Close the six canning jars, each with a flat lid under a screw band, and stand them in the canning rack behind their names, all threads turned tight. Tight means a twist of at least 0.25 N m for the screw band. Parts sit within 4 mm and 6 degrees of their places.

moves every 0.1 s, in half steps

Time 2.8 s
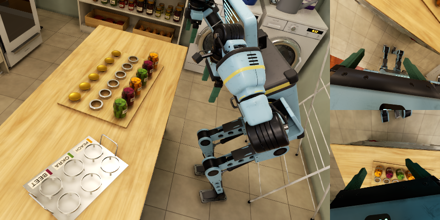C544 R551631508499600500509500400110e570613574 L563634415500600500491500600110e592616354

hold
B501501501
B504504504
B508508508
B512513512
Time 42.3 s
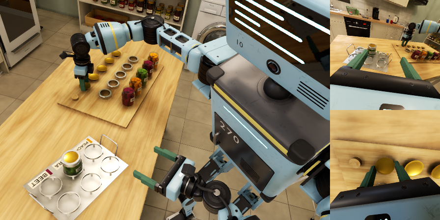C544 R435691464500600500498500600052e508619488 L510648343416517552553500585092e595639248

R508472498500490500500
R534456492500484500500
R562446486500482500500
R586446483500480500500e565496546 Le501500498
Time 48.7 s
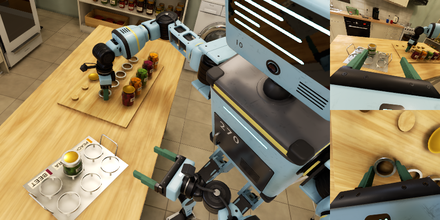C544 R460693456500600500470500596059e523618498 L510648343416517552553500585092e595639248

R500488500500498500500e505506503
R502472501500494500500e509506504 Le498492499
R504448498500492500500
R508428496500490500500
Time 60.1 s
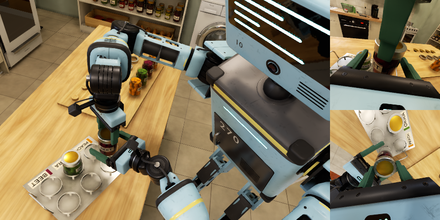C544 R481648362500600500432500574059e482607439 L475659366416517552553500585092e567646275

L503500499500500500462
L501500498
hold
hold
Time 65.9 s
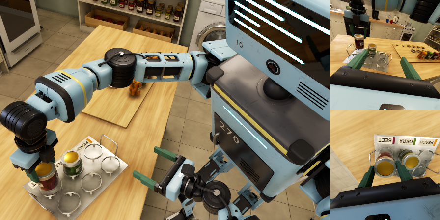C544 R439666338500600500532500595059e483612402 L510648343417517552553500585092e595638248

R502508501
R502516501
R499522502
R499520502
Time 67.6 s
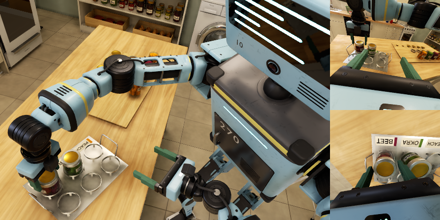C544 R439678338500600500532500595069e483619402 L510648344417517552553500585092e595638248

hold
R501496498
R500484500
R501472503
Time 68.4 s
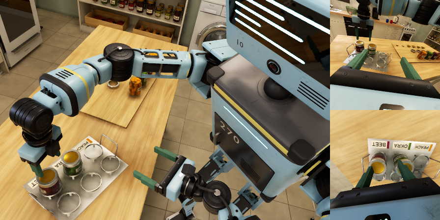C544 R439669348499600500531500595068e481614411 L510648343417517552553500585092e595638248

R505498621499496497500
R503500628498496499500
R503506632500496500500
R506508631501496498500e521502620
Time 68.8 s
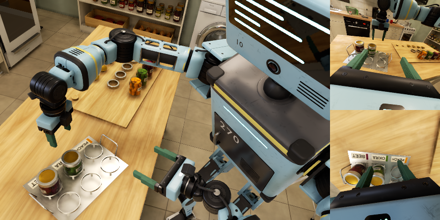C544 R440670376499600500528500596068e481614439 L510648344417517552553500585092e595638248

R506508631501496498500e528498613
R504510630501496498500e535502606
R504512630500496500500e541506600
R502512629500496500500
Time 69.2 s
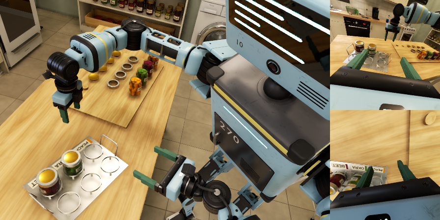C544 R440672404499600500525500597068e488615462 L510648344417517552553500585092e595638248

R504514630501496498500
R504514630501496498500
R503514628500496500500
R503514628500496500500
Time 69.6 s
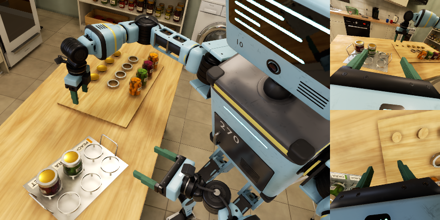C544 R441675432500600500522500598068e500617480 L510648344417517552553500585092e595638248

R502514629500496500500
R502516629500496500500
R503518628
R503518625500496500500
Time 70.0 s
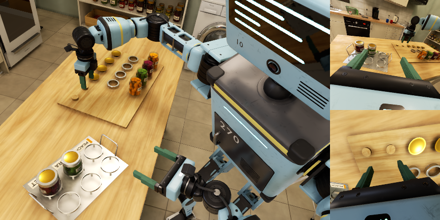C544 R441679460500600500519500598068e511617491 L510648344417517552553500585092e595638248

R502516615
R502516600500496500500
R501514580500496500500
R502514562502496501500
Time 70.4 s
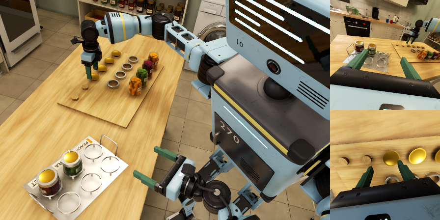C544 R441682480500600499516501599068e517617495 L510648344417517552553500585092e595638248

R500514539
R499512519500498500500
R499506504
hold
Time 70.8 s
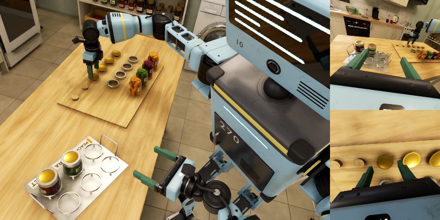C544 R441684484500600499515501599068e518617495 L510648344417517552553500585092e595638248

R500502500
hold
hold
hold
R500510500
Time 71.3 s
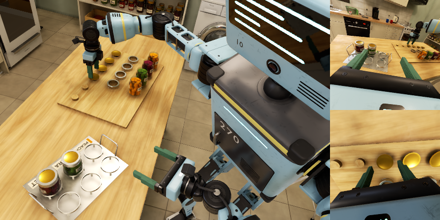C544 R441684484500600500515500599068e518617495 L510648344417517552553500585092e595638248

R500520500
R499526502
R497526501
R497518501
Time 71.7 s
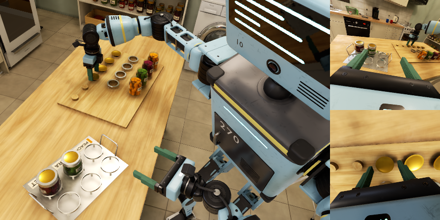C544 R441689484500600499515501599068e517618495 L510648344417517552553500585092e595638248

R500510500
hold
R500502500
R500500500500500500481
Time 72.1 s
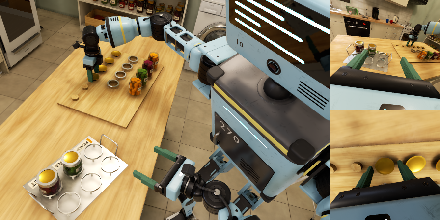C544 R441691484500600500515500599068e516618495 L510648344417517552553500585092e595638248

hold
R500500500
hold
R500498500
R501486498500496500500
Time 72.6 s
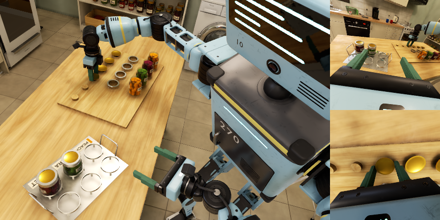C544 R441691484500600500515500599052e516618495 L510648344417517552553500585092e595638248

R507470497500492500500
R532452492500490500500e536502522 Le500502500
R558440486500486500500e559504535
R584442479500484500500e577504540
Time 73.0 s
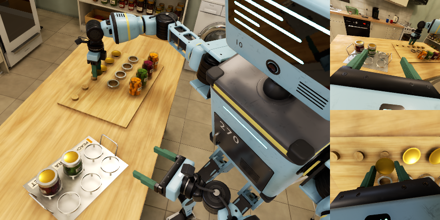C544 R447681482500600500507500600052e524618499 L510648344417517552553500585092e595638248

R598452476501484498500
R604460474501484498500
R607466473498484499500
R609472474498484499500e586506522
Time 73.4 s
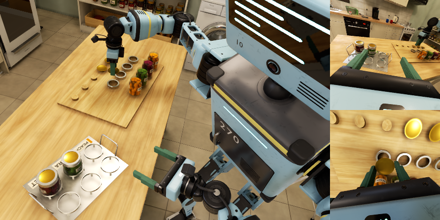C544 R469672477499600500495500600052e542618506 L510648344417517552553500585092e595638248

R609476474499484497500e587508517
R604480474499484497500e582506511
R599486475499484497500e578504506
R582490478498484499500
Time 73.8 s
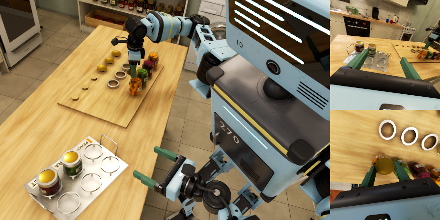C544 R491668472499600501483499599052e560620509 L510648344417517552553500585092e595638248

R566496484498484499500
R543500490499486497500
R523502494499490497500
R509502497
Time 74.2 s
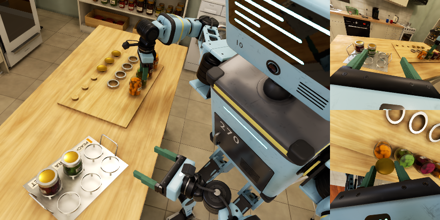C544 R501667470500600500473499596052e568619509 L510648344417517552553500585092e595638248

hold
hold
R502500501
hold
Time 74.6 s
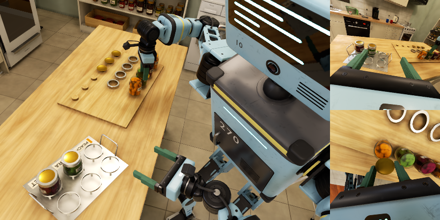C544 R502667470500600500473500596052e569619509 L510648344417517552553500585092e594638248

hold
hold
R489502498
R477504494
R467508492e463504502
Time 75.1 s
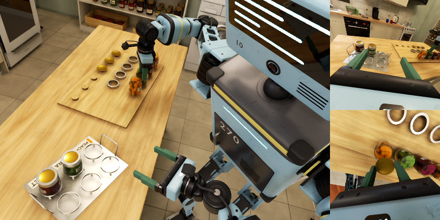C544 R501668469500600500473500596052e566619509 L510648344417517552553500585092e594638248

R464512493
R473514494
R485512497
R496512499
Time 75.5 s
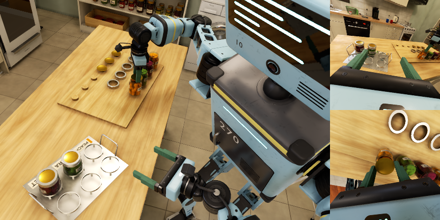C544 R494670468500600500473500596052e560619509 L510648344417517552553500585092e595638248

R500512500
R500508500
R500504500500500500505
hold
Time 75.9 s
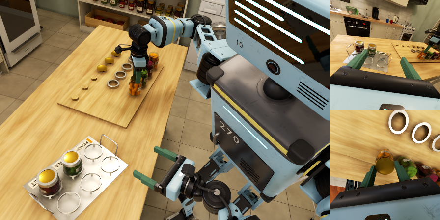C544 R494672468500600500473500596056e560619509 L510648344417517552553500585092e595638248

R500502500
hold
R500498500
R499486502500502500500
R493476503500504500500
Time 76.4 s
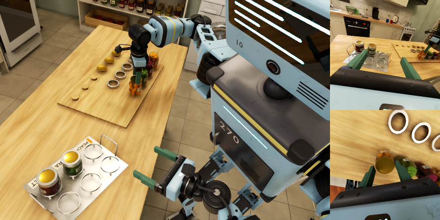C544 R494671468500600500474500596057e560619509 L510648344417517552553500585092e595638248

R466474508500506500500e474502499
R437482518500508500516e452502497
R413504526500510500500e437500494
R405526527500510500500e430496489
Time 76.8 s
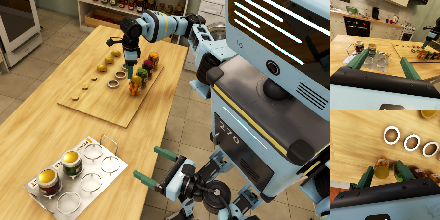C544 R482668471500600500479500598073e551619508 L510647344416517552553500585092e595638248

R416548525502510501500e438498488
R435564521502510501500
R459564514501508503500
R478558507501508503500
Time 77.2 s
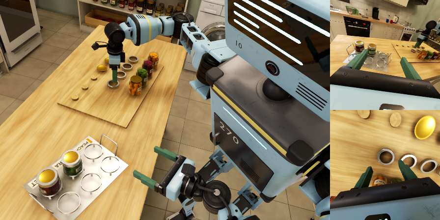C544 R468678475501600500485500599073e539619505 L510648344416517552553500585092e594639248

R492542502502508501500
R499526502500506500500
R500512500
hold
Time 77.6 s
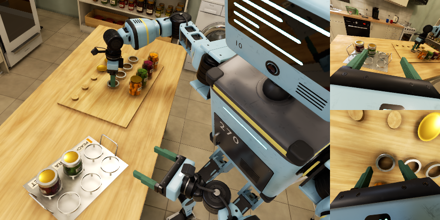C544 R466686476500600500490500600073e538618505 L510648344417517552553500585092e594639248

hold
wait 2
R499510502
R501520503
R501526503
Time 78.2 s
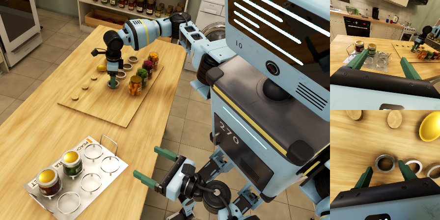C544 R466689476500600500490500599073e537618505 L510648344417517552553500585092e594639248

R499524502
R499518502
R500510500
hold
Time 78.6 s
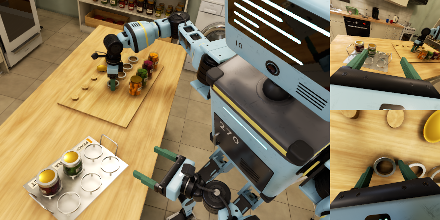C544 R466693476500600500490500599073e536618504 L510648344417517552553500585092e594639248

hold
R500500500500500500476
hold
hold
